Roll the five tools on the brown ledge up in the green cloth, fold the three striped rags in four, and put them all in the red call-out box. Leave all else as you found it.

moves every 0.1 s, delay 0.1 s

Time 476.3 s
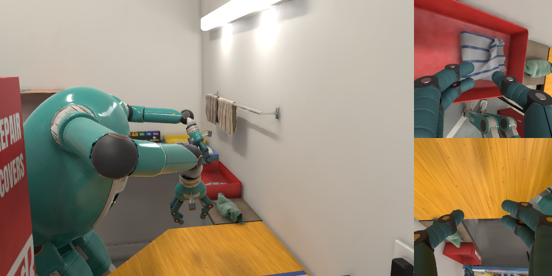C511 R489616539501589545401508486050t500466645i512533647m488533647e453548449 L501611703543583465520454414023t500521646i512480647m488481646e402558719

hold
hold
L501500500
L502500498500501500500 B500501502
L504500495 B500501504
L505500494500501500500 B500502506
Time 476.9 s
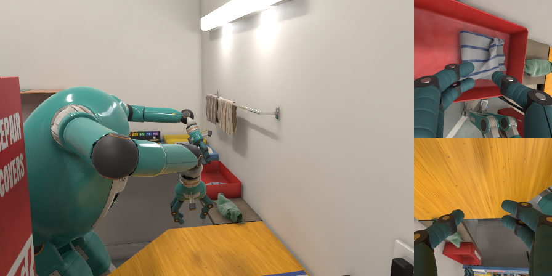C511 R489616540501589545401508486050t500466645i512533647m488533647e454548449 L501611703542584465520454414023t500521646i512480647m488481646e402558719

L507500492500502500500 B500503507
L509500489500502500500 B500504509
L510500487500502500500 B500504511
L511500485500503500500 B500504513
L513500484500503500500 B500505515
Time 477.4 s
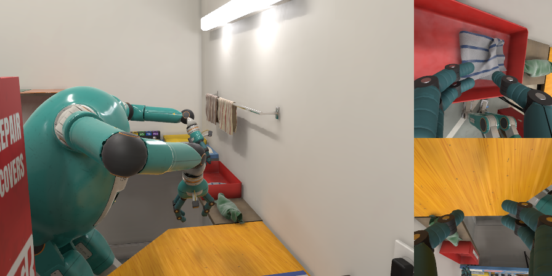C511 R490616544499589545402508483050t500466645i512533647m488533647e458548453 L502611703542584465520454414023t500521646i512480647m488481646e402557721

L514500482499503500500 B500506517
L515500481499504500500 B500507518
L516500479500504500500 B499507519
L517500478500504500500 B499507520
L517500476500504499500 B500507521
